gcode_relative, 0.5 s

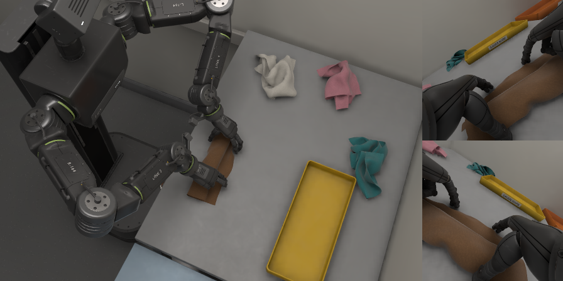R 496 -55 865, 0 21 -98, 100 0 0, 81, tips 13 -11 103, 20 88 105, 5 89 105, -8 34 56, -18 33 50. L 488 68 865, 0 -21 -98, -100 0 0, 81, tips 12 9 103, 20 -88 104, 5 -89 105, -9 -34 55, -18 -33 50. Base. Camera 739 -562 2172, -20 42 -88, 91 41 -1

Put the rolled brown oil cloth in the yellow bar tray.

T1 G91 G1 X-6.5 Y0.2 Z-0.1 A0.0 B0.0 C0.0 S41.8
T1 M100 (thumb) -0.1 17.1 0.0
T1 M100 (index) -0.1 -18.9 0.2
T1 M100 (middle) 0.0 -19.7 0.0
T2 G91 G1 X-2.6 Y0.6 Z0.6 A0.0 B0.0 C0.0 S35.8
T2 M100 (thumb) 0.2 -20.1 0.2
T2 M100 (index) -0.1 20.4 0.3
T2 M100 (middle) 0.0 19.8 0.0
